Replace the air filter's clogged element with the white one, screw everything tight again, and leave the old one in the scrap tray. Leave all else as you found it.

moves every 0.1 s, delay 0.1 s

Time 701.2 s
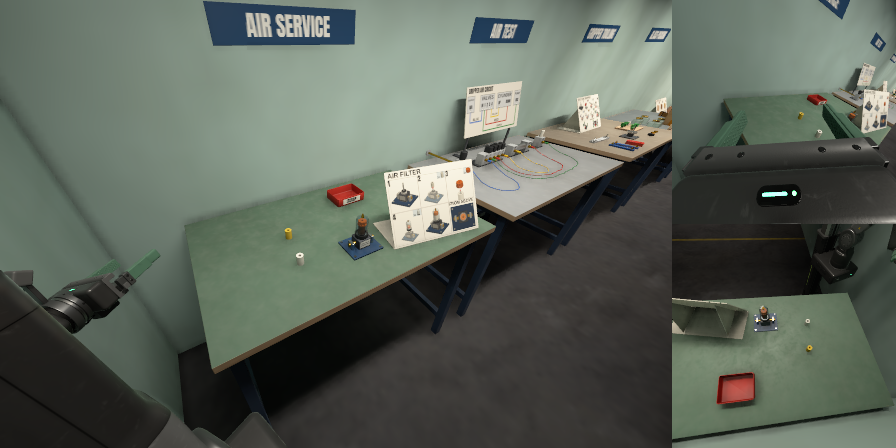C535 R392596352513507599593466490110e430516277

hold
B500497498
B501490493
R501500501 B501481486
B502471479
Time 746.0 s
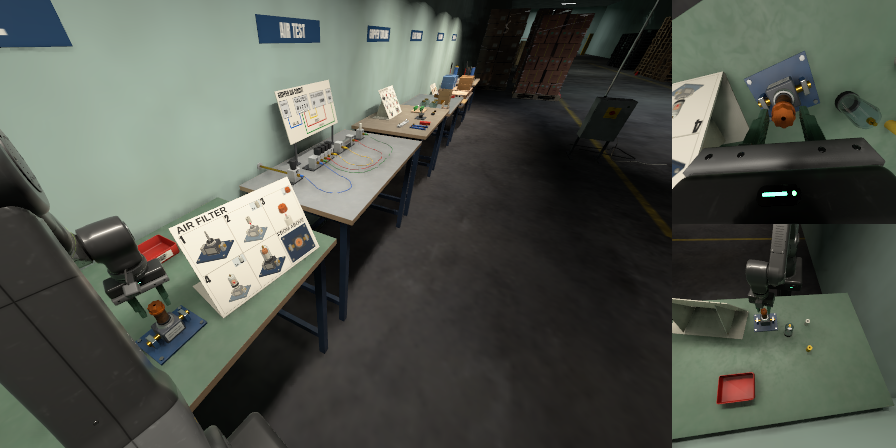C535 R385642352500600500414500448043e423521295

R500499499500555500500
R500499499500555500500
R501500499500555500500
R501500499500556500500
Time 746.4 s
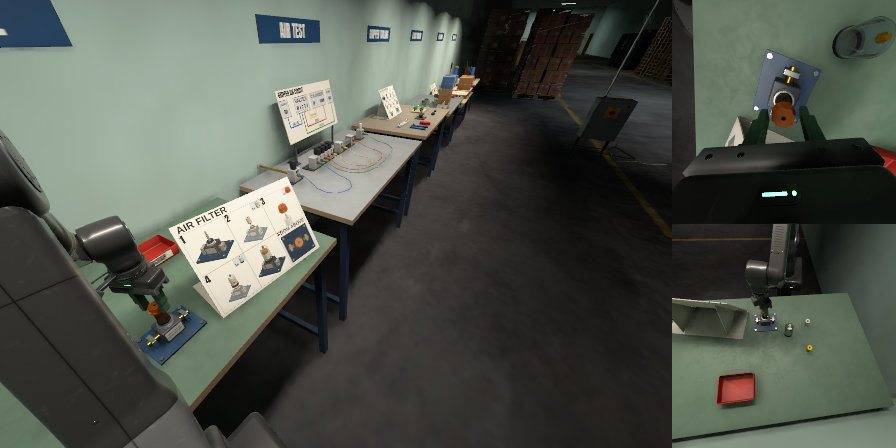C535 R385642352501600500404501528043e423522295

R501499499500556500500
R500499499501555500500
R500499500501555500500
R501499499500555501500
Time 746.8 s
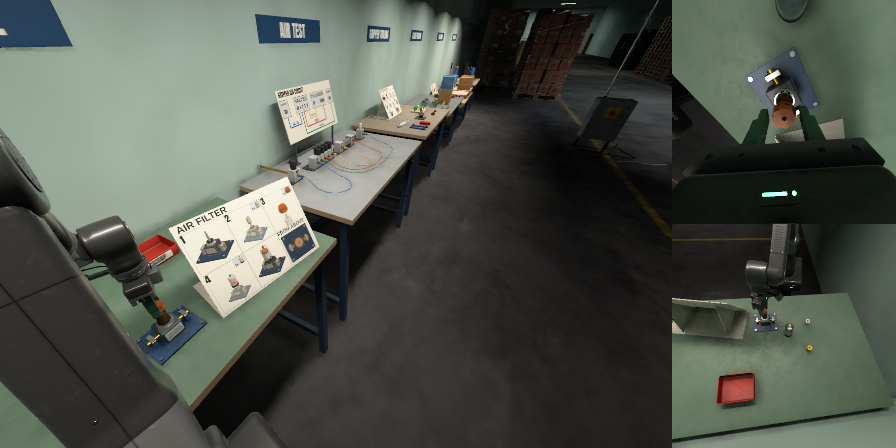C535 R384642352501600500457500590043e423522295

R501499499500555501500
R501499499500552500460
R500500499500537500460
R500500499500519500460
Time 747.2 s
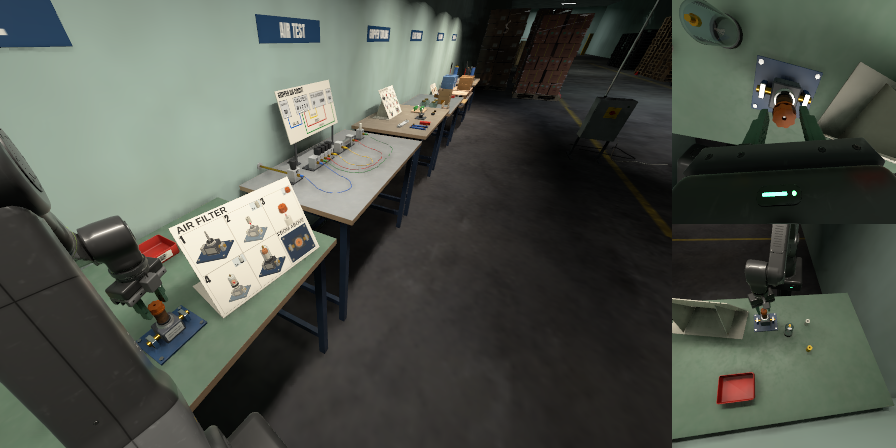C535 R385642352500600500533500595043e423521295

R501499499500507500500
R501499500
R501499499500500500490
R501499499500500500490
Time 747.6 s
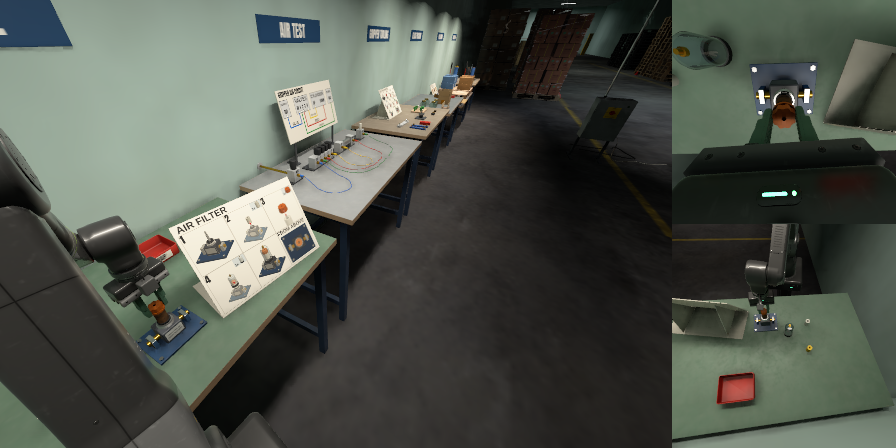C535 R385642352500600500542500591031e423521295

R501499499500500500490
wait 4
R501499499500477500500
R501499499500453500500
R501499499500445500500
R501499499500445500500
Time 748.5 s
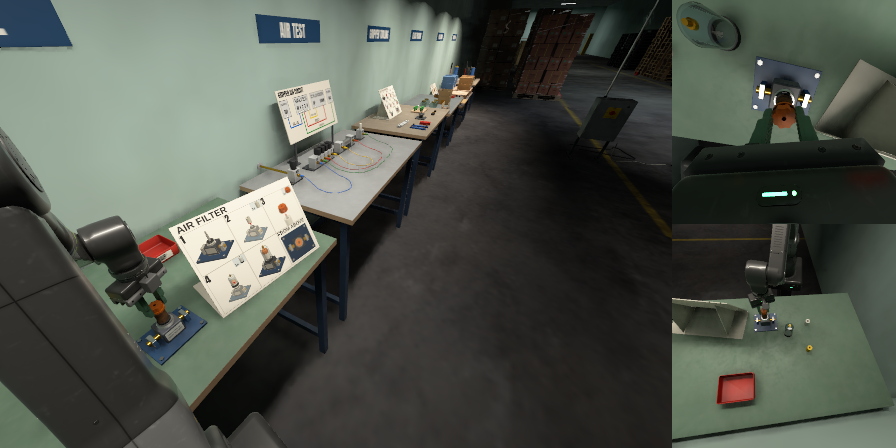C535 R385642352500600500499500600031e423521295

R501499499500445500500
R501499499500445500500
R501499499500445500500
R500499499500445500500
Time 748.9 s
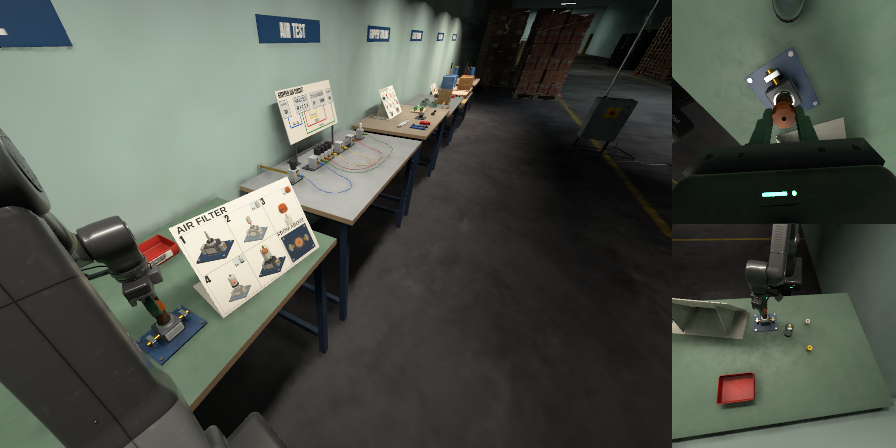C535 R385642352500600500433500574031e423521295

R500499499500445500500
R500499499500445500500
R500499499500445500500
R500499499500445500500
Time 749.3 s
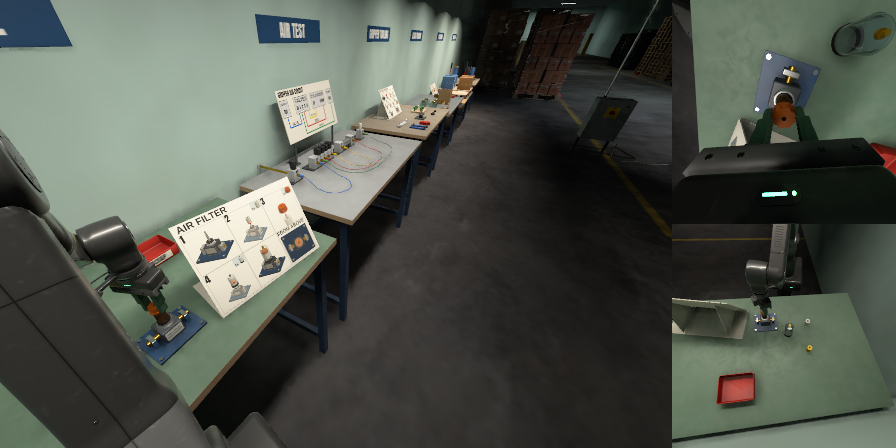C535 R385642352500600500400500501031e423521294

R500499499500445500500
R500499499500445500500
R500499499500445500500
R500499499500444500500
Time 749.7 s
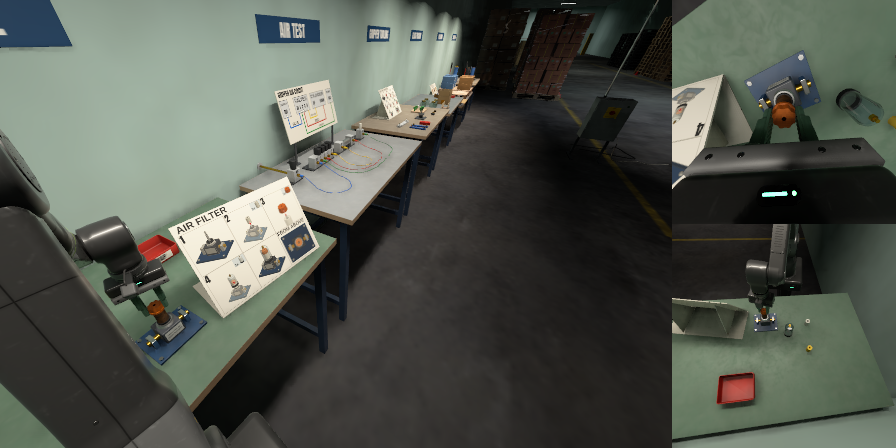C535 R385642352500600500439500420031e423521294

R500499499500444500500
R500499499500445500500
R500499499500445500500
R500499499500445500500
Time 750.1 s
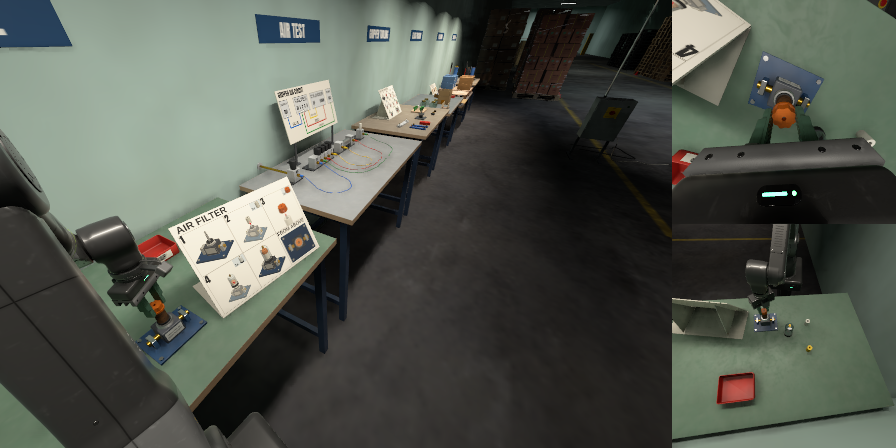C535 R385642352500600500508500400031e423521294

R500499499500445500500
R500499499500445500500
R500499499500445500500
R500499499500445500500
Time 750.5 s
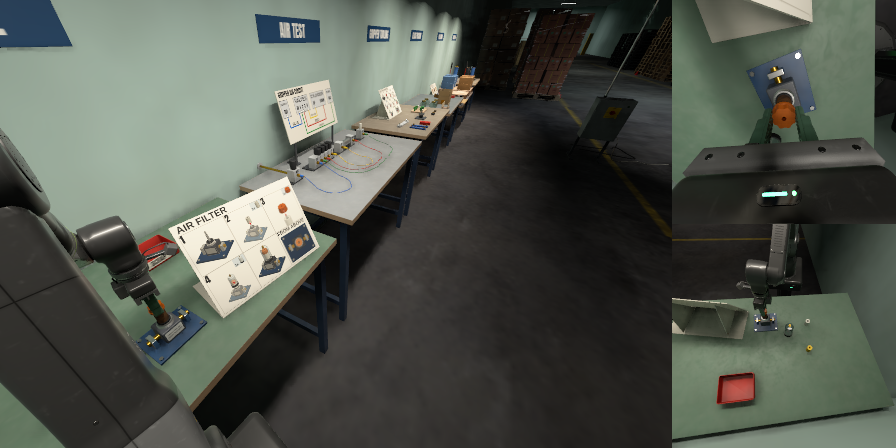C535 R385642352500600500585500447031e423521294

R500499499500445500500
R500499499500449500514
R500499499500468500512
R500499499500488500500
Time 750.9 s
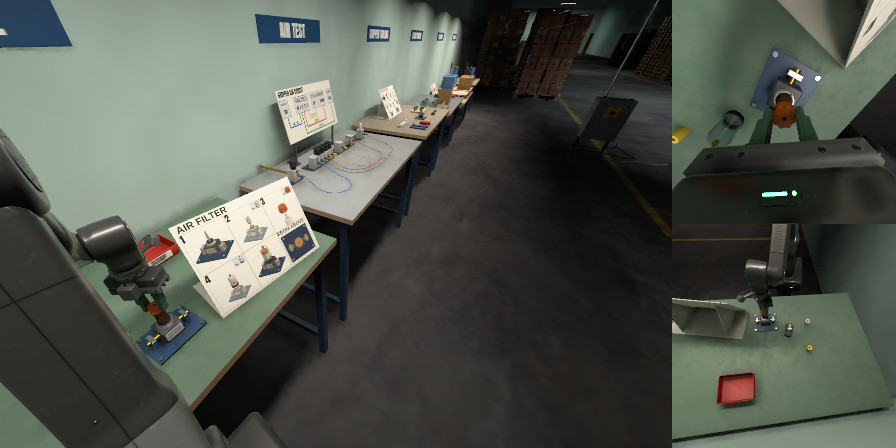C535 R385642352500600500598500521032e423521294

hold
R501500499500504500500
R501500499500524500500
R501499499500544500500
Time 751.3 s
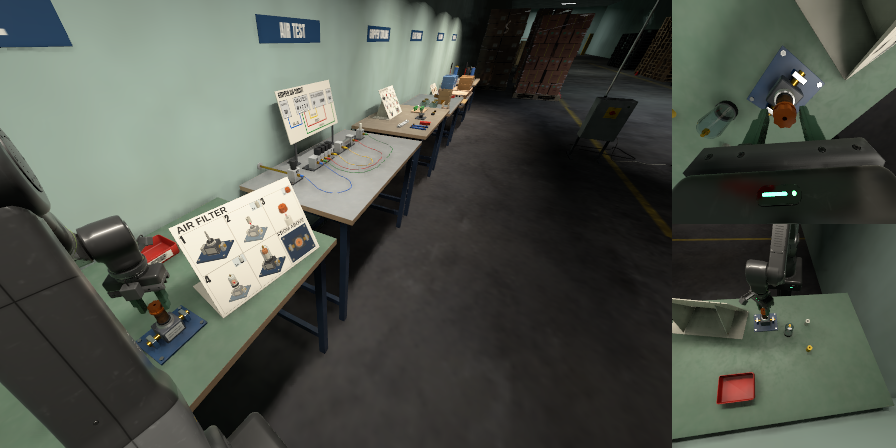C535 R385642352500600500598500519043e423521294

R501499499500553500500
R501499499500555500500
R501499499500556500500
R500499499500556500500
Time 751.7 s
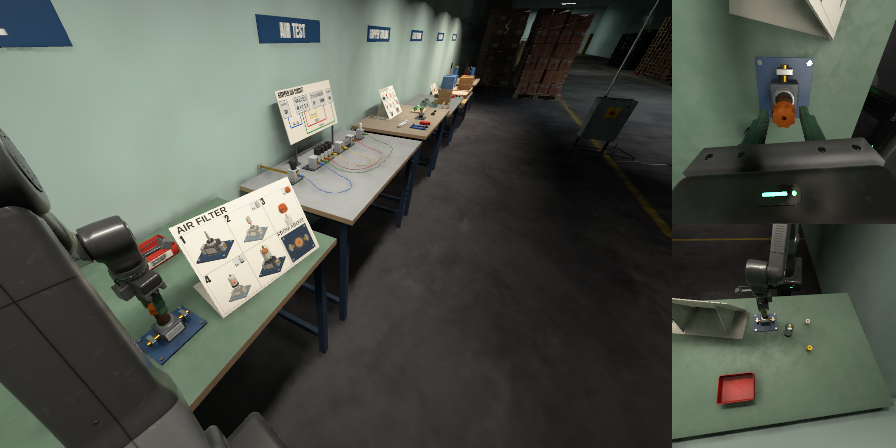C535 R385641352500600500582500443043e423521294

R500500499500555500500
R501500500500555500500
R501500500500555500500
R501499499500555500500
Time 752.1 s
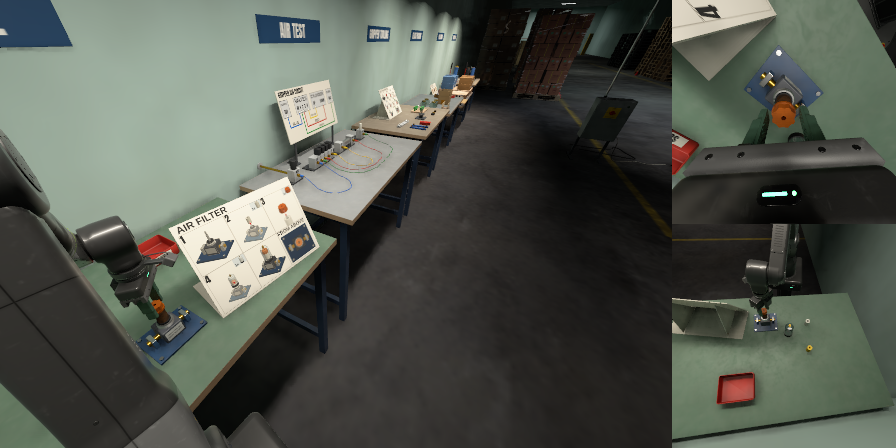C535 R385642352500600500513500401043e423521294

R500499499500556500500
R500499499500556500500
R501500499500555500500
R501499499500555500500
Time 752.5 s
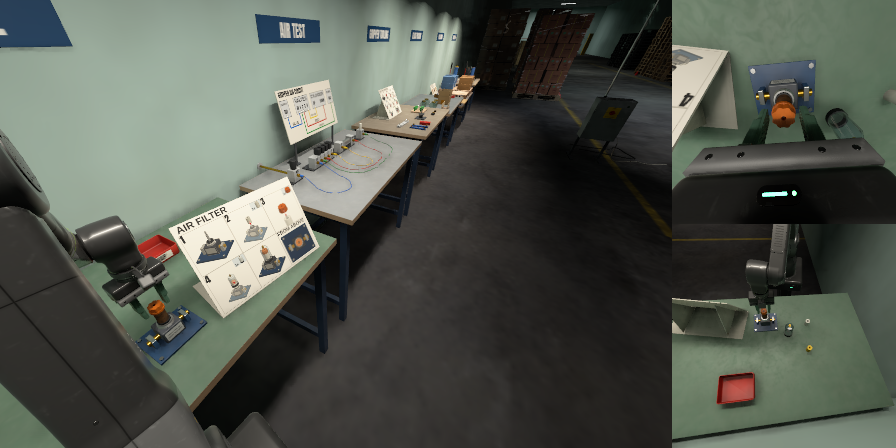C535 R384641352500600500443500418043e423521294

R501499499500555500500
R500499500500555500500
R501500500500556500500
R501500499500556500500
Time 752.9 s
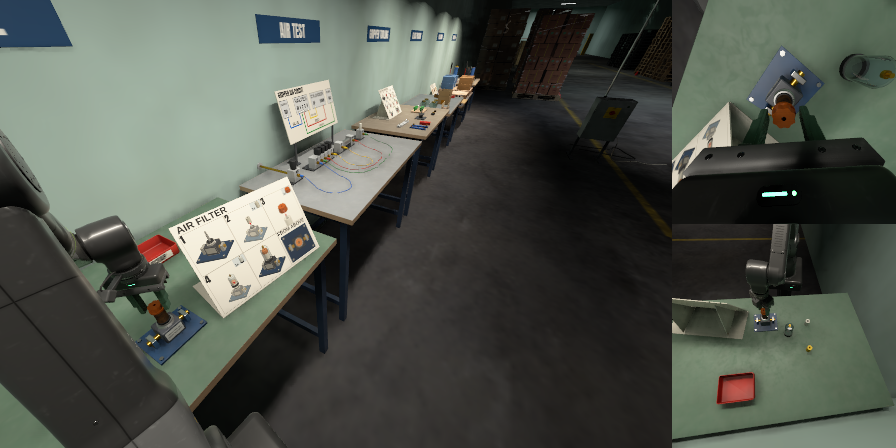C535 R385641352501600500400501497043e423521295

R501499499500555501500
R500499499501555500500
R500499499500555500500
R500500499500555500500
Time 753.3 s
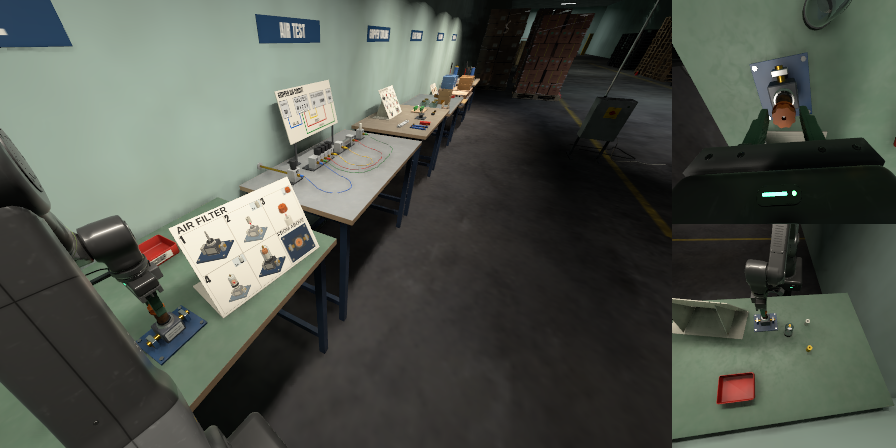C535 R385641352501600500431500572043e423521294

R501500500500556500500
R501499499500555500500
R501499499501555500500
R501499499501552500460
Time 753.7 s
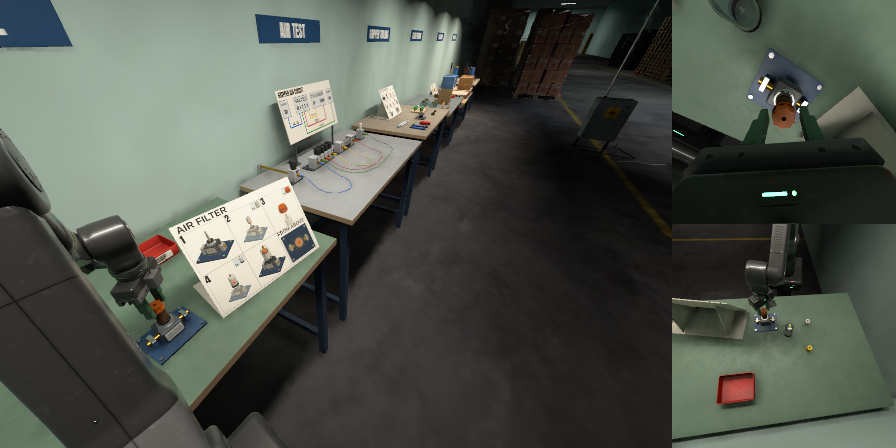C535 R385641352500600499506500600043e423521294

R500499499500536500460
R500499499500519500460
R501500499500508500500
R501500499500502500465
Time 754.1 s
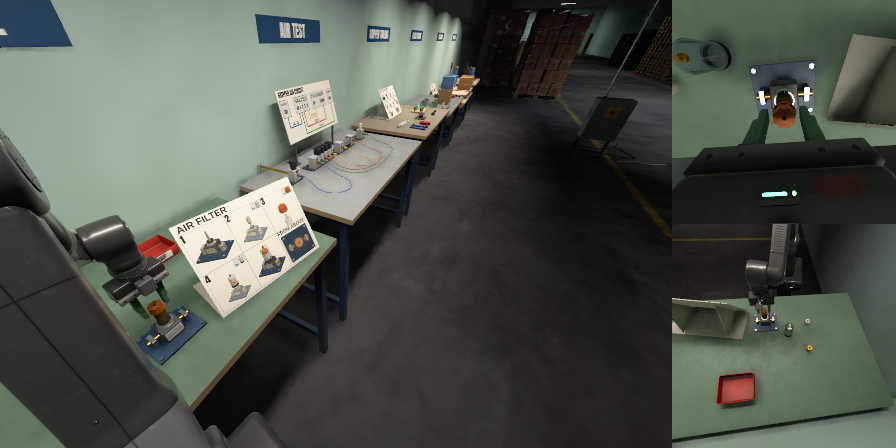C535 R385641352500600500551500586032e423521294

hold
hold
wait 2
R501500499500478500500
R501500499500456500500
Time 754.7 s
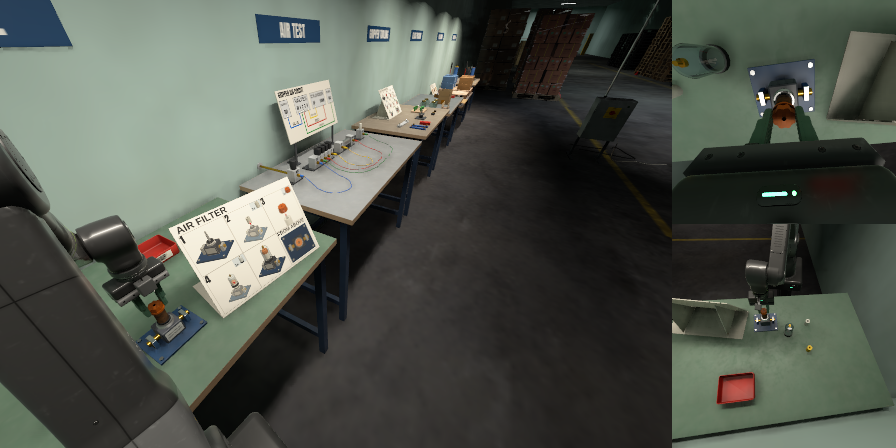C535 R385641352500600500551500586031e423521294

R501500499500449500500
R501500499500449500500
R501500499500448500500
R501500499500448500500
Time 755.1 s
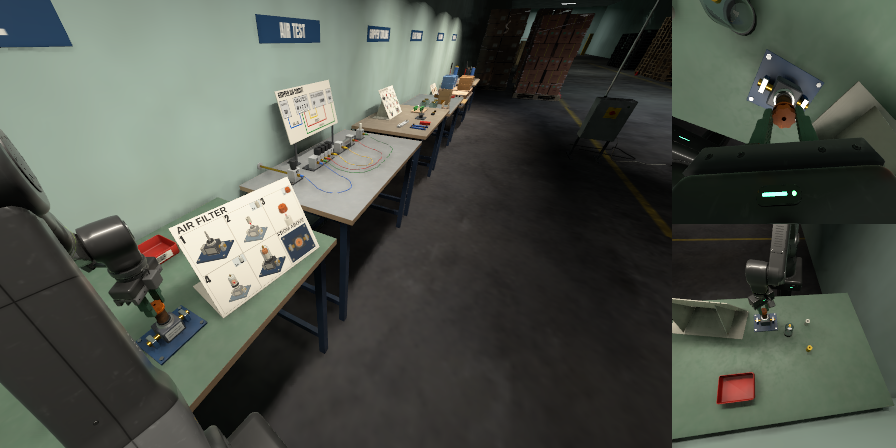C535 R385641352500600500483500599031e423521294

R501500499500448500500
R501500499500448500500
R501500499500448500500
R501500499500448500500
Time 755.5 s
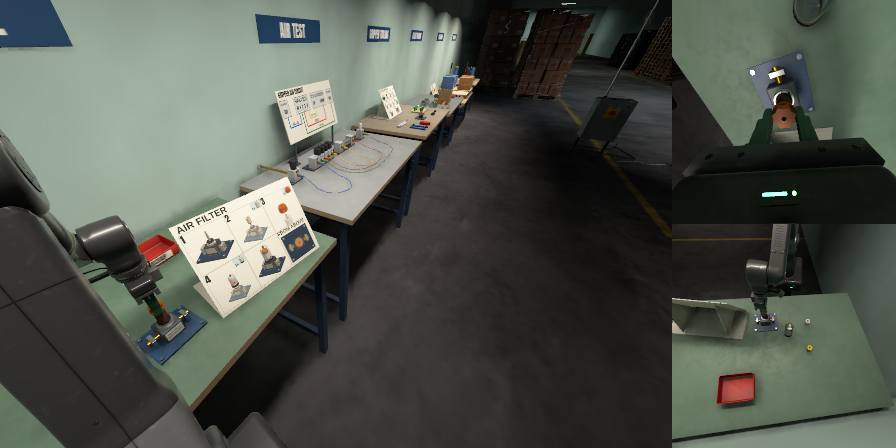C535 R385641352500600500418500558031e423521294

R501500500500448500500
R500500500500448500500
R500500500500448500500
R500500500500448500500
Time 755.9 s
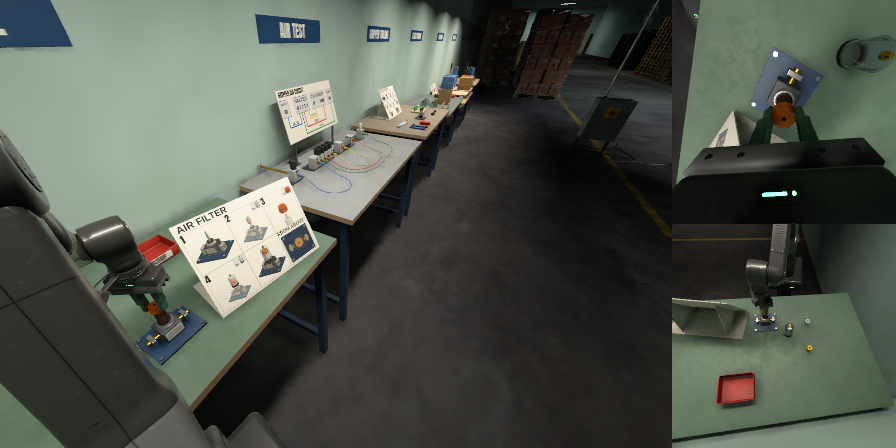C535 R385641352500600500404500474031e423521294

R500500500500448500500
R500500499500448500500
R500500499500448500500
R500500499500448500500
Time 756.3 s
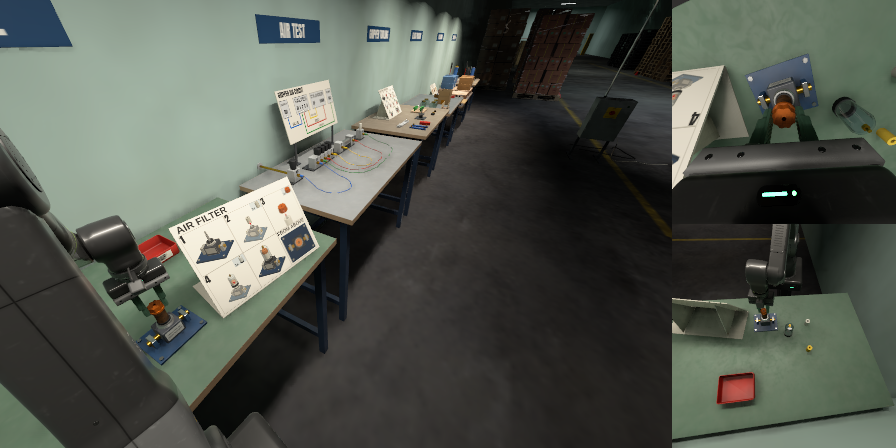C535 R385641352500600500450500413031e423521294

R500500499500448500500
R500500499500448500500
R500500499500448500500
R500500499500448500500
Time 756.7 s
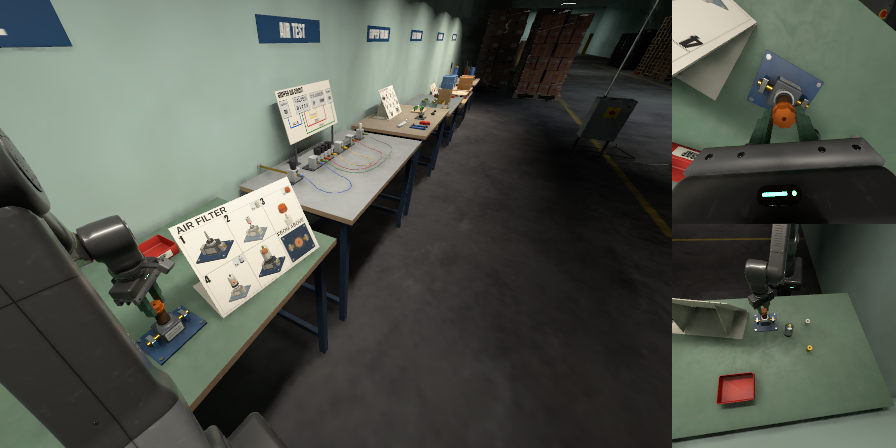C535 R385641352500600500516500401031e423521294

R500500499500448500500
R500500499500448500500
R500500499500448500500
R500500499500452500514
